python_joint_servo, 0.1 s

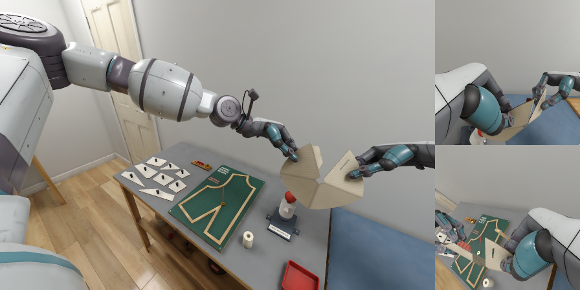R joints 106 51 -70 100 113 -64 52, 695 -65 379, -51 66 -55, 86 34 -39, 0, tips 21 48 152, 28 64 154, 5 64 154. L joints -18 126 38 119 141 -12 39, 664 86 399, -16 -82 -54, -99 10 13, 0, tips 20 -47 153, 26 -63 154, 6 -65 153. Torso joints 464. Base. Camera 199 52 650, 72 50 -48, 57 -82 0
right.servo_j([1.844, 0.882, -1.217, 1.746, 1.977, -1.121, 0.909])
right.gripper.move(0.000)
right.move_thumb(0.021, 0.048, 0.152)
right.move_index(0.028, 0.064, 0.154)
right.move_middle(0.005, 0.064, 0.154)
left.servo_j([-0.315, 2.193, 0.661, 2.084, 2.460, -0.206, 0.673])
left.gripper.move(0.000)
left.move_thumb(0.020, -0.047, 0.153)
left.move_index(0.026, -0.063, 0.154)
left.move_middle(0.006, -0.065, 0.153)
torso.move(0.464)
base.move(0.000, 0.000, 0.000)

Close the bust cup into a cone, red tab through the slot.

right.servo_j([1.881, 0.768, -1.229, 1.593, 2.042, -1.302, 0.807])
right.move_thumb(0.024, 0.068, 0.144)
right.move_index(0.029, 0.050, 0.148)
right.move_middle(0.006, 0.058, 0.150)
left.servo_j([-0.316, 2.191, 0.664, 2.084, 2.461, -0.209, 0.670])
left.move_thumb(0.023, -0.068, 0.146)
left.move_index(0.028, -0.045, 0.147)
left.move_middle(0.006, -0.061, 0.152)
